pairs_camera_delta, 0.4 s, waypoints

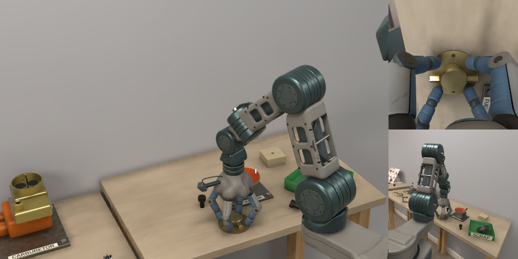R 114 251 1856, 4 88 48, 36 -46 81, 63, tips 0 -41 157, 41 0 157, 0 41 157, -41 0 158. Base. Camera 1142, -4 -88 -48

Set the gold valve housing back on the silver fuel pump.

position x=+0 y=+0 z=+0 grip=-17 thumb thumb_x=+0 thumb_y=+9 thumb_z=+0 index index_x=-9 index_y=+0 index_z=+0 middle middle_x=+0 middle_y=-9 middle_z=+0 ring ring_x=+9 ring_y=+0 ring_z=+0 | base forward=+0 left=+0 turn_left=+0.0
